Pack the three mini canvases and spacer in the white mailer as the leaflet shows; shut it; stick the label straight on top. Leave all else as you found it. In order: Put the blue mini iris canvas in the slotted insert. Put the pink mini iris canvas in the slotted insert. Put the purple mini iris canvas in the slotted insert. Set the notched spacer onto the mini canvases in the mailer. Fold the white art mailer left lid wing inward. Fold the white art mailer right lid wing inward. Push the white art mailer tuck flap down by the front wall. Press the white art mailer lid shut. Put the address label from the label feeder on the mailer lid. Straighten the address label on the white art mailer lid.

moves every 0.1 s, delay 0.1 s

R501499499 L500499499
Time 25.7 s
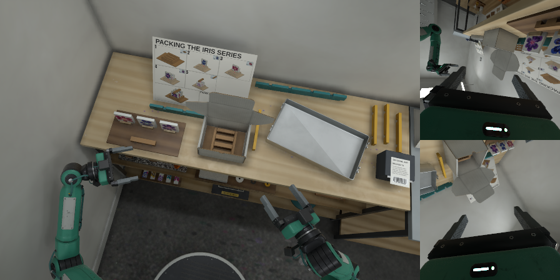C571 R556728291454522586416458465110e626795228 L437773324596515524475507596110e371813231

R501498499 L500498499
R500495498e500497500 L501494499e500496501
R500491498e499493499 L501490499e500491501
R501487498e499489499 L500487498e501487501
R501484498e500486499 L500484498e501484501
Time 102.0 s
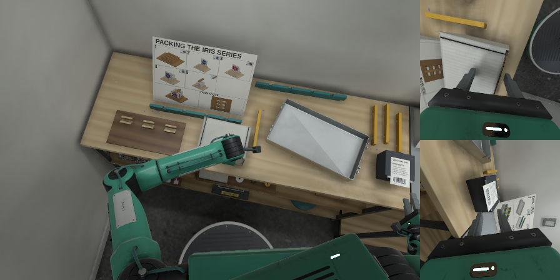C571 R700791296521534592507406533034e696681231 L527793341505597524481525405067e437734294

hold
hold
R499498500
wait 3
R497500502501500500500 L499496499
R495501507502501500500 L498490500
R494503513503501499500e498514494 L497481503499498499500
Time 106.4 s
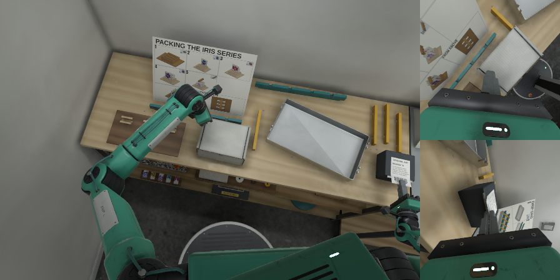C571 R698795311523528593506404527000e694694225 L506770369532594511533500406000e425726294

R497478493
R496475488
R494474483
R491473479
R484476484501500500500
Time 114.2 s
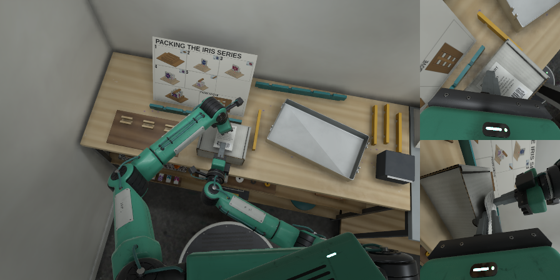C571 R520789346522531593507405530008e588767248 L526789367533594510530499405000e442734296

R497497486
R494496479
R493498476
R494502477499500501500
R496510483497500501500
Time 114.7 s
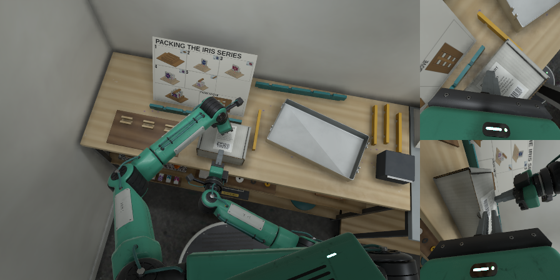C571 R517787337522531593507405530008e587768243 L526789367533594510530500405000e442734296

R499518491496500501500 L501502499500501501500
R501520499496500501500
R502517505497500501500 L501502499500500500500
R502511508 L500502498
R502506507 L500502496
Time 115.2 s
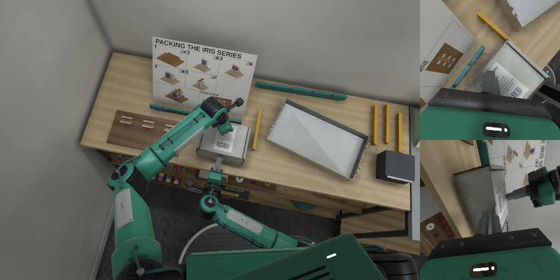C571 R517796333522537590508407536008e586768240 L526789367533594510530500405000e442734296

R502502503 L499502492
R501500500 L498502487
L497502484
L496502484
L496502484
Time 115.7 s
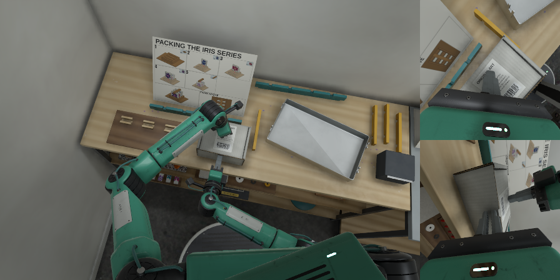C571 R517798335521537590509407536008e586768241 L526789364533594510530500405000e440735294

L497502484
L497502484
L497502484e491500494
L497502484
L497502484
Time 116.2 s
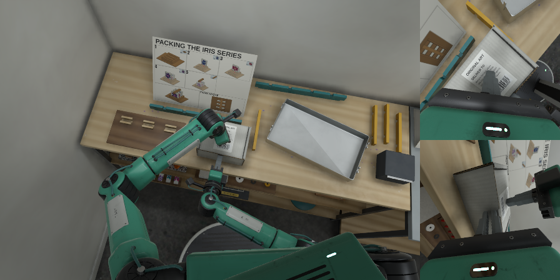C571 R517798335521537590509407536008e586768241 L524790356533594511530500405000e434736290

L497501484
L497501484
L497501485
L498501486
R501499499 L499501488
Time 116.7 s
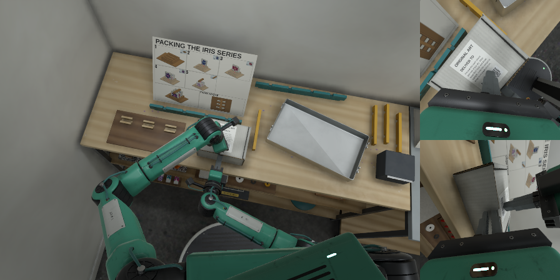C571 R517798335521537590509407536008e586768241 L522790348533594511530500405000e430737286

R500499498 L499501490
R500498495
R499497493 L500501497
R499497492e501501500
R499498493
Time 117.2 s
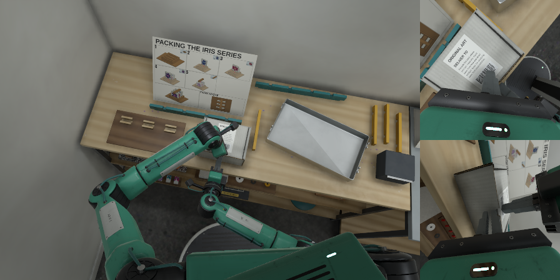C571 R517797334521537590509407536008e586768240 L521790344533594510530500405000e428738284

R500499496
hold
hold
R502497496500500500540 L501495499500500501540
R504493492499500500540 L500489499500500501540
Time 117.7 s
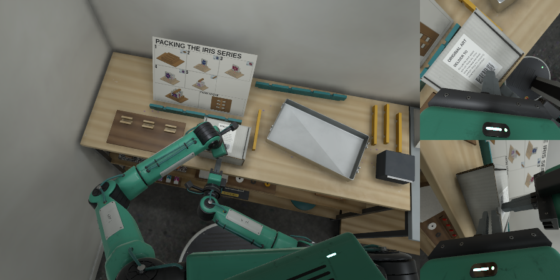C571 R516797332521537590509407536008e587768240 L521790344533594510530500405000e428738284

R509487487498500500540 L497479501500500500540
R514482482498500501529 L492472501500500500537
R518476480496500502500 L483468501
R521472481495500501500 L475467502
R521472482495501501500 L472468502
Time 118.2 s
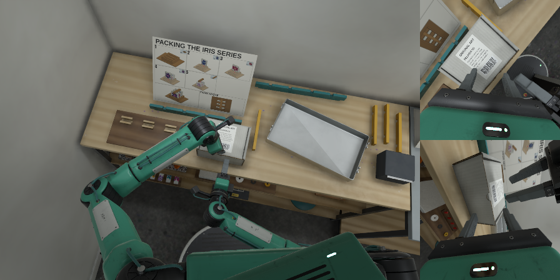C571 R523787324520543588510410542060e593769233 L515777345532594510530500405060e423734285

R519475483495501501500 L473470502
R514481488496500501500 L480477501
R510488492497500501500 L488485500500500500500
R506494496 L495493500
hold
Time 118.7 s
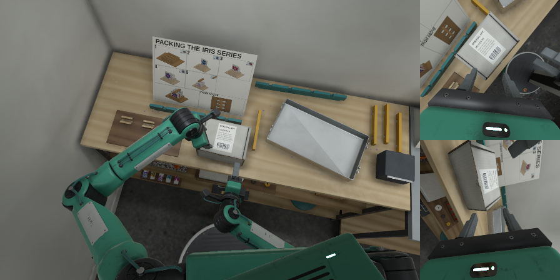C571 R531777317519550584512414549060e599769226 L504765345532594510530500405060e413727283

R501499499
hold
hold
hold
hold
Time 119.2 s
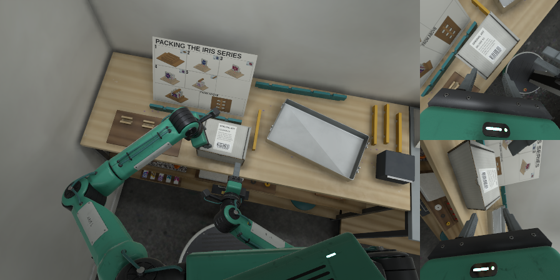C571 R531777317520550584511413549060e599769226 L503765346532594510530500405060e413726283

hold
hold
hold
hold
hold
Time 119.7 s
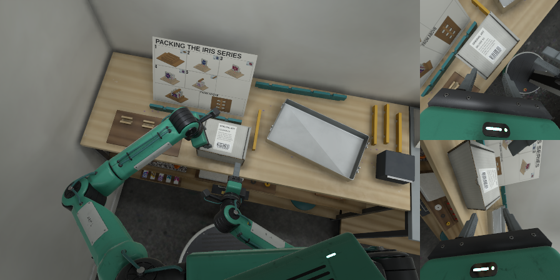C571 R531777317520550584511413549060e599769226 L503765346532594510530500405060e413726283

done
